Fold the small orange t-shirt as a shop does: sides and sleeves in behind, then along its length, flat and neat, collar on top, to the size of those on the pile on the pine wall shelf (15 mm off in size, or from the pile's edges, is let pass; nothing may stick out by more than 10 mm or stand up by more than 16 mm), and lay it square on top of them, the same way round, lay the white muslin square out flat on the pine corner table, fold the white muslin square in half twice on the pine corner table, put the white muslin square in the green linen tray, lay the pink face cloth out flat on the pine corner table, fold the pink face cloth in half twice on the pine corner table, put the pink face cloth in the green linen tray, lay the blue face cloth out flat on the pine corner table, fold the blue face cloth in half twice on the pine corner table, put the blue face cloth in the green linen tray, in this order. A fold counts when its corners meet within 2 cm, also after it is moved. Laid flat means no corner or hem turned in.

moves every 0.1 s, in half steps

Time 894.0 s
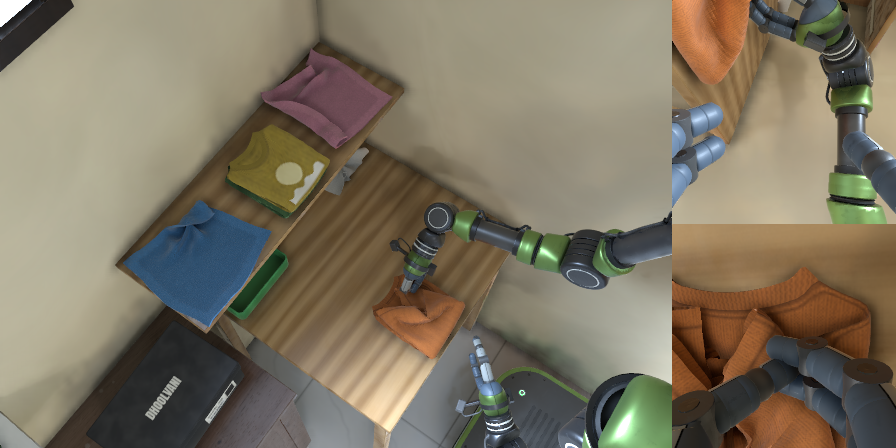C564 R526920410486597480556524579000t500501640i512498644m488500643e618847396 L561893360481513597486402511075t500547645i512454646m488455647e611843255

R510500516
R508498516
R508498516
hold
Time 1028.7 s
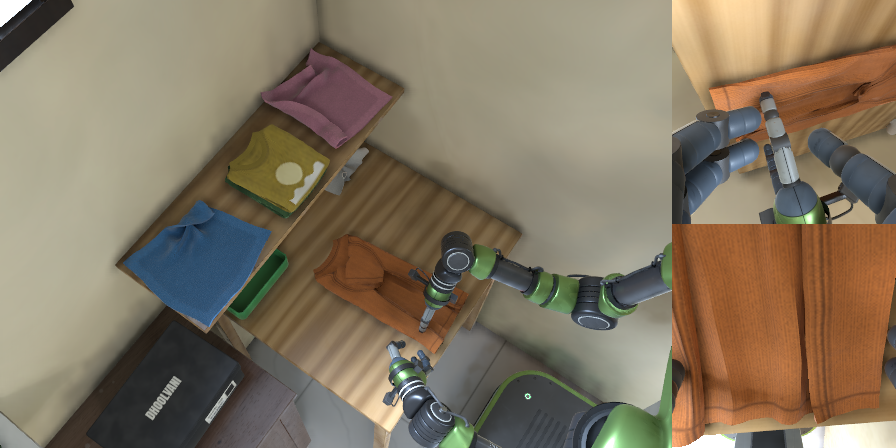C564 R543920398503600508552492585126t500427645i512572646m488572647e630883384 L523901362511573567424462553030t500524646i512477646m488477647e606885279

R503476501
R500472500
R487466500502500506500
R473460503502500512500
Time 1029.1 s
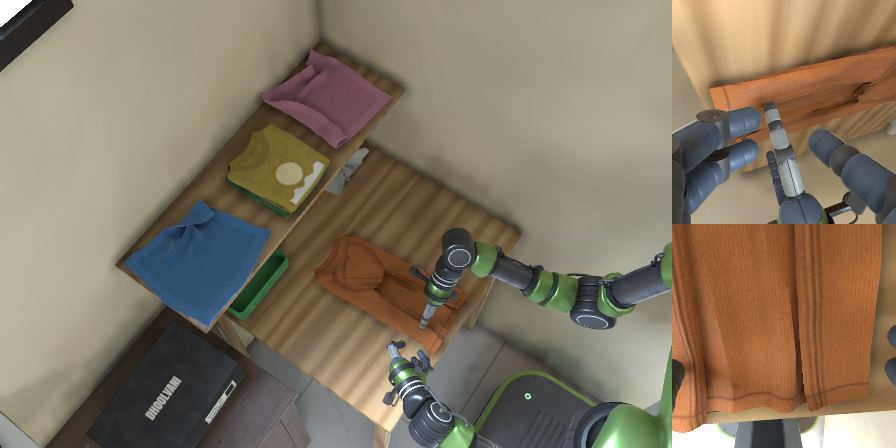C564 R542916399503600508552492585126t500427645i512572646m488572647e629883384 L523901362511573567424462553030t500524646i512477646m488477647e606885279

R463456504502498518500
R458454506503498520500
R456454507503500522500
R458456508503500522500
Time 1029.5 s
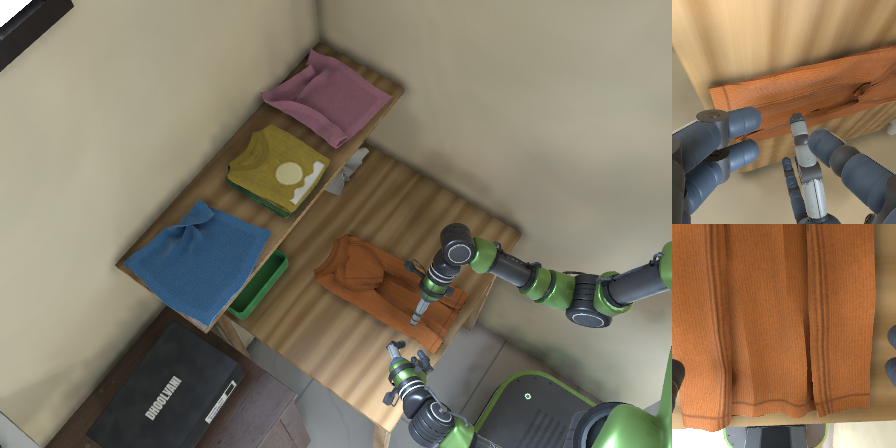C564 R536910399493599509552496585126t500427645i512572646m488572647e627882385 L523901362511573567424462553030t500524646i512477646m488477647e606885279

R470468504
hold
hold
R500496500
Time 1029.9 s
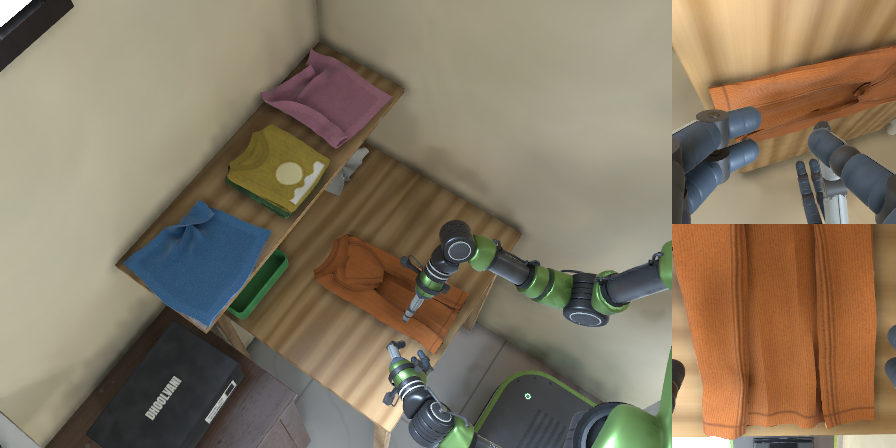C564 R532906400486599510552498585126t500427645i512572646m488572647e625882385 L523901362511573567424462553030t500524646i512477646m488477647e606885279

hold
hold
R509514495497500497500
R515532489493500492500
R522546484492500488500
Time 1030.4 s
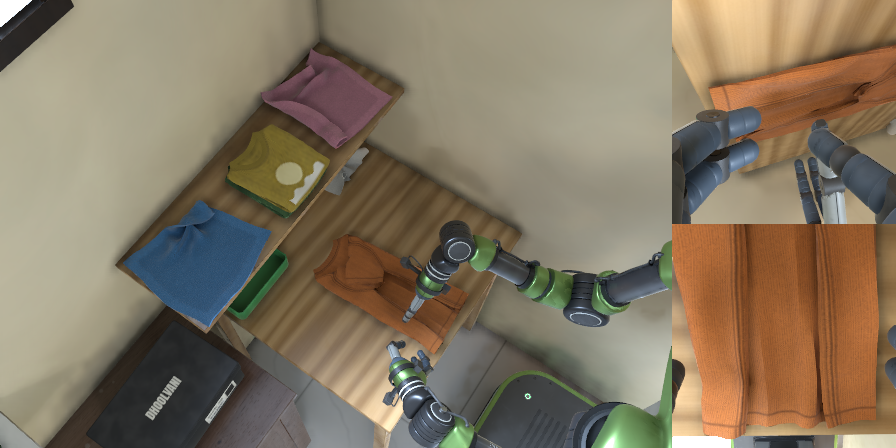C564 R532907400488599509552499585126t500427645i512572646m488572647e626882385 L523901362511573567424462553030t500524646i512477646m488477647e606885279

R523550482492502488500
R524548483492502488500
R520544485492502490500
R517540488493500492500
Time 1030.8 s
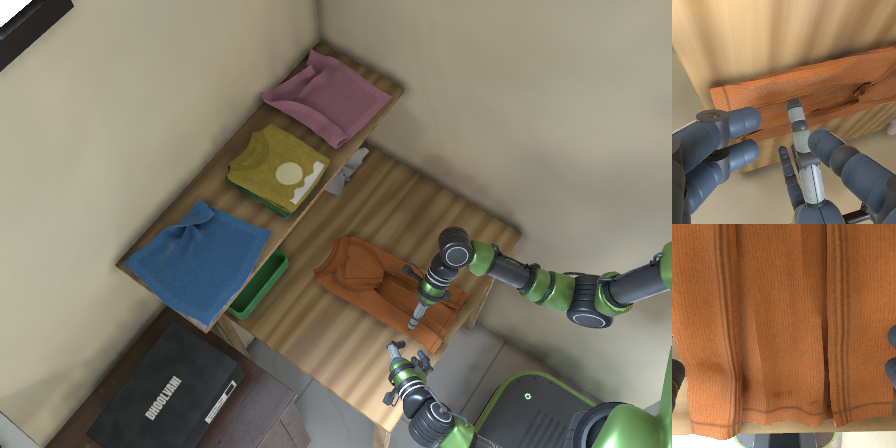C564 R536915397494600504553499585126t500427645i512572646m488572647e628882385 L523901362511573567424462553030t500524646i512477646m488477647e606885279

R514534491496500493500
R509528495
R505522496
R504518499
